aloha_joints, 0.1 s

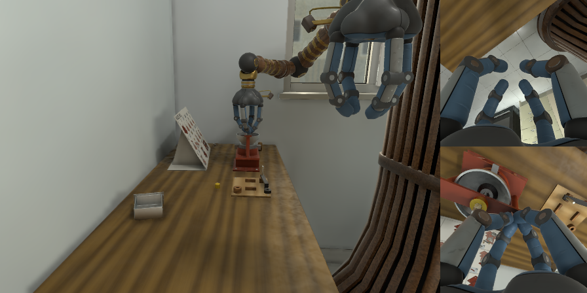R joints 84 61 -108 127 57 -94 -12, 473 -341 185, -1 1 -100, 51 86 1, 4, tips 0 -13 178, 14 -2 178, 11 11 177, -5 1 174. L joints -87 -62 97 140 76 -115 132, 413 416 368, 0 0 -100, 0 -100 0, 36, tips 0 28 179, 27 0 179, 0 -27 179, -27 0 179. Torso joints 526. Base. Camera 702 893 420, -9 -97 -24, -100 9 0
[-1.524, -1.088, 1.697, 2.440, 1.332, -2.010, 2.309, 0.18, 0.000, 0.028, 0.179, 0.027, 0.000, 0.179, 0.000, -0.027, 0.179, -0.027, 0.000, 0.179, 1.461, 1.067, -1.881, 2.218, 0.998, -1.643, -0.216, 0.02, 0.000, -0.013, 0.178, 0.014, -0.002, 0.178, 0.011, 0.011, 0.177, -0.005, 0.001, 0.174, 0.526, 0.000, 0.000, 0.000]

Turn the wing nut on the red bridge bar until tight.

[-1.523, -1.088, 1.697, 2.440, 1.332, -2.010, 2.308, 0.18, 0.000, 0.027, 0.179, 0.027, 0.000, 0.179, 0.000, -0.027, 0.179, -0.027, 0.000, 0.179, 1.463, 1.060, -1.893, 2.232, 0.974, -1.652, -0.176, 0.00, 0.000, 0.016, 0.156, -0.028, 0.000, 0.144, 0.000, -0.028, 0.144, 0.028, 0.000, 0.145, 0.525, 0.000, 0.000, 0.000]
